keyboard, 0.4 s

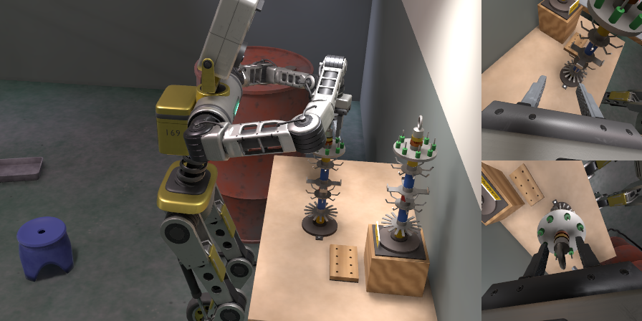R 274 840 1578, 0 100 0, -91 0 42, 51. L 304 958 1734, 19 68 -70, -97 0 -26, 56. Base. Camera 1205, 0 52 86, 100 -1 0

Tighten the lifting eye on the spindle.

R> e6 x51
